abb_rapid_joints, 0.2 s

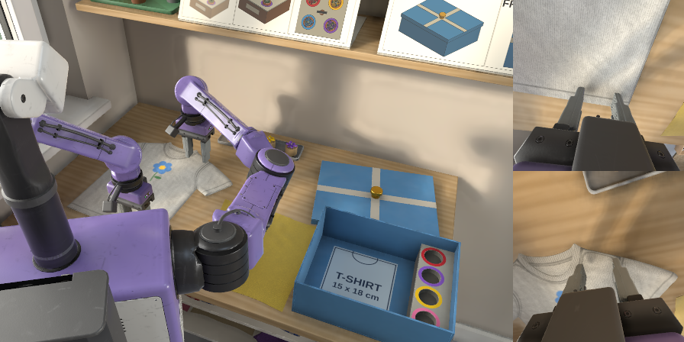R joints 78 35 112 70 -60 -125 111, 617 -238 26, 0 0 -100, -57 -82 0, 45. L joints 145 -13 48 102 -9 -56 43, 376 -70 24, 0 0 -100, -57 -82 0, 46. Torso joints 566. Base. Camera -447 -211 841, 76 -14 -64, -18 -98 1
T_ROB_R: MoveAbsJ [78.5,34.7,111.6,69.8,-60.3,-125.3,110.7], vmax, fine, tool0;
T_ROB_R: g_MoveTo 45.0;
T_ROB_L: MoveAbsJ [145.3,-12.8,47.6,102.0,-9.2,-55.7,42.9], vmax, fine, tool0;
T_ROB_L: g_MoveTo 46.0;
Set_torso [565.8];
Set_base [0.0,0.0,0.0];

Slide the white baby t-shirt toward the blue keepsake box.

T_ROB_R: MoveAbsJ [78.3,34.7,111.6,69.8,-60.7,-124.9,110.4], vmax, fine, tool0;
T_ROB_L: MoveAbsJ [145.2,-12.8,47.6,102.0,-9.2,-55.6,42.9], vmax, fine, tool0;
